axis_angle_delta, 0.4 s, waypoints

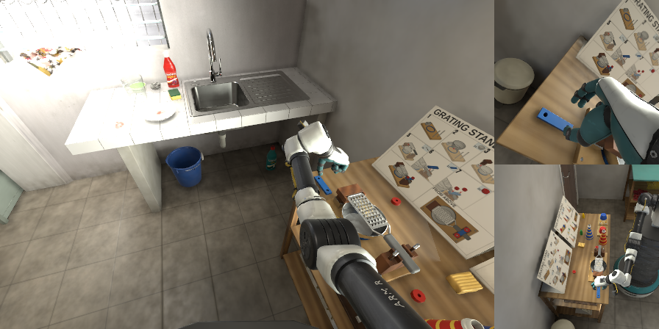R 635 -306 87, 0 -3 -100, 30 -95 3, 44, tips 15 18 125, 24 76 126, 6 77 126, -10 40 66, -22 39 59. Base. Head -1 43. Camera 92 -4 657, 71 -1 -70, -1 -100 0

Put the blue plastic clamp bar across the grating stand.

position: -0.1 -0.2 -5.7; rotation: -0.44 -0.90 0.00 0.9; gripper: 4.4; thumb: 0.0 0.0 0.0; index: 0.0 0.0 0.0; middle: 0.0 0.0 0.0; ring: 0.0 0.0 0.0; little: 0.0 0.0 0.0
